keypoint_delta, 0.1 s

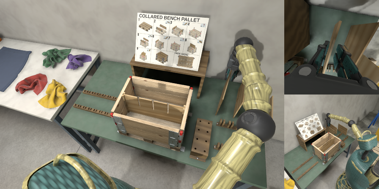R 460 850 742, 0 100 -1, 89 0 -46, 24. Base. Camera 1062, -9 79 60, 99 11 0

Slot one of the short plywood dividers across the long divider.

R500522500499499500499499500 B500500500
